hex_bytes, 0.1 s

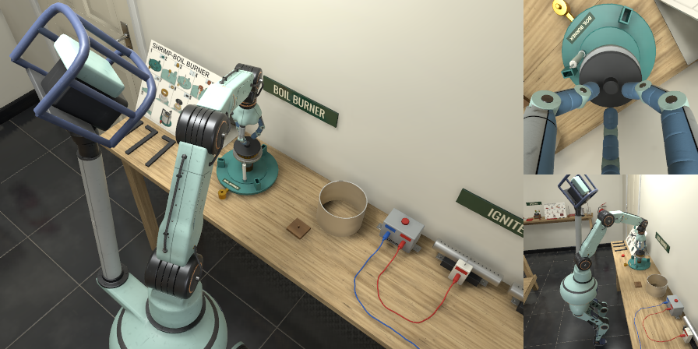R -51 1137 1128, -3 100 3, 33 -2 95, 30, tips 0 -23 147, 20 12 147, -20 11 147. Base. Camera 1330, 0 76 64, 100 0 0

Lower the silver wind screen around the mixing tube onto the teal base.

8007FD7EC800800800C9D800800800800800800800800800800800800
